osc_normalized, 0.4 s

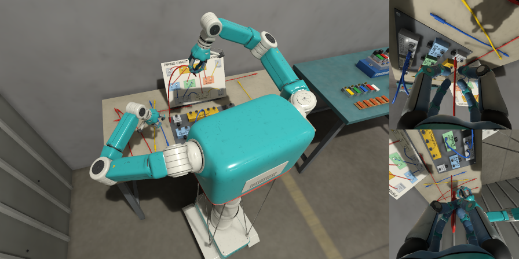R 402 33 471, 11 27 -96, -34 91 22, 1, tips 0 -3 120, 6 0 123, 0 12 121, -12 0 121. L 434 227 187, 24 -51 -83, 39 83 -40, 23, tips 0 19 121, 17 0 120, 0 -17 120, -18 0 120. Base. Camera -328 397 1075, 55 -28 -79, -44 -90 1

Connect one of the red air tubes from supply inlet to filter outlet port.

[0.000, 0.000, 0.000, 0.000, 0.000, 0.000, 1.00, 0.000, 0.000, 0.000, 0.000, 0.000, 0.000, 0.000, 0.000, 0.000, 0.000, 0.000, 0.000, 0.158, -0.287, -0.331, -0.024, -0.038, 0.009, 0.48, 0.000, 0.030, 0.020, 0.055, 0.000, 0.028, 0.000, -0.047, 0.028, -0.049, 0.000, 0.028, 0.000, 0.000, 0.000]
